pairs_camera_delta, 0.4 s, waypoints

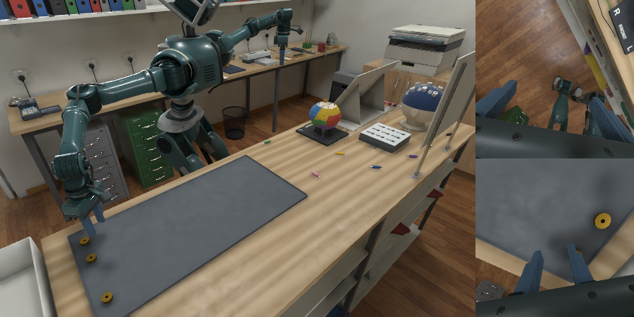R -411 191 783, 1 83 56, -14 55 -82, 36. L 228 -514 1403, 2 83 56, -12 55 -82, 110. Base. Camera 642, -2 -83 -56

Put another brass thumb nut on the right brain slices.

R: position x=+1 y=-1 z=+0 rotation rx=+0.0 ry=+0.0 rz=+0.0 | L: position x=+1 y=+0 z=+0 rotation rx=+0.1 ry=+0.3 rz=+0.3 | base forward=-24 left=-35 turn_left=+0.0
